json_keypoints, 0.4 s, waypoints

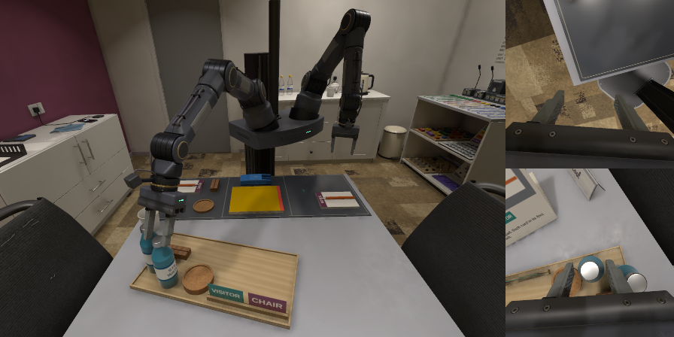R 479 -769 169, 24 -39 -89, -86 -51 -1, 48. L 364 94 133, -1 0 -100, -82 -57 1, 76. Base. Camera 982 -809 581, -74 49 -46, 56 83 -3
{"right": {"points": [450.8, -722.9, 276.1, 508.2, -751.8, 169.3, 449.9, -786.5, 168.8]}, "left": {"points": [364.7, 94.8, 252.6, 324.7, 66.9, 132.9, 403.2, 122.1, 132.3]}, "base": [0.0, 0.0, 0.000]}

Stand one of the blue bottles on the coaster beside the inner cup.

{"right": {"points": [450.2, -723.0, 267.8, 507.8, -752.0, 161.1, 449.4, -786.7, 160.7]}, "left": {"points": [364.5, 95.3, 252.6, 324.5, 67.3, 133.0, 403.0, 122.4, 132.3]}}
